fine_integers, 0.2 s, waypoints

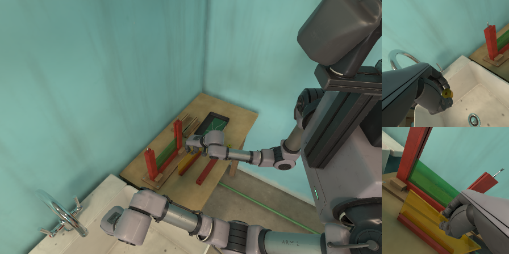R 471 -353 886, 12 -6 -99, 90 -41 14, 0, tips 15 39 123, 21 52 124, 5 50 125, -12 42 56, -27 39 51. L 632 137 1083, 0 0 -100, -87 50 0, 19, tips 15 -33 124, 22 -67 126, 5 -66 125, -12 -43 56, -28 -40 51. Base. Camera 392 379 1828, 8 -70 -71, -99 -12 1
47089,-35274,88609,25439,16342,1056,0,1504,3888,12323,2088,5210,12404,500,5047,12482,-1168,4195,5628,-2749,3901,5145,63249,13672,108343,-15773,27159,38,1903,1500,-3252,12380,2224,-6692,12558,500,-6618,12530,-1176,-4266,5567,-2776,-4025,5096,0,0,0

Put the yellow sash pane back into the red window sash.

47310,-35296,91272,25424,16343,1071,0,2002,7394,10416,1986,3391,11424,500,3075,11190,-1162,4245,5574,-2749,3999,5058,63275,13656,108368,-15773,27158,34,399,1798,-5569,11478,2224,-5384,12226,400,-5422,12036,-1163,-4252,5606,-2755,-4033,5089,-5,-14,0
